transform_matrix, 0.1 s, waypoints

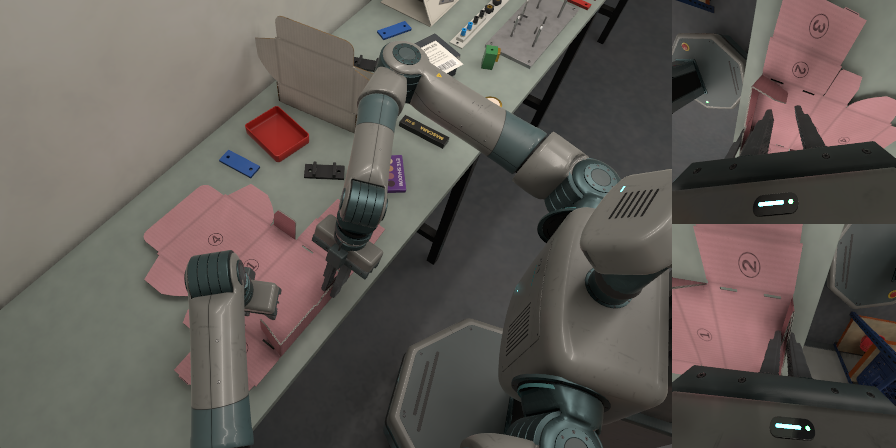R 487 24 849, 14 24 -96, -94 32 -6, 12. L 591 141 911, -4 -21 -98, 98 16 -8, 40. Base. Camera 345 426 1825, 16 -49 -86, -94 -33 1
right matrix: -0.296 -0.945 0.139 0.487 -0.917 0.322 0.237 0.024 -0.269 -0.058 -0.962 0.849; gripper: 0.012
left matrix: -0.175 0.984 -0.043 0.591 0.965 0.162 -0.207 0.141 -0.197 -0.077 -0.977 0.911; gripper: 0.040
base: 0.000 0.000 0.000

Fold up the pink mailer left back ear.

right matrix: -0.288 -0.944 0.157 0.486 -0.892 0.325 0.315 0.021 -0.348 -0.050 -0.936 0.854; gripper: 0.000
left matrix: -0.679 0.732 -0.058 0.669 0.725 0.656 -0.208 0.163 -0.115 -0.183 -0.976 0.917; gripper: 0.047
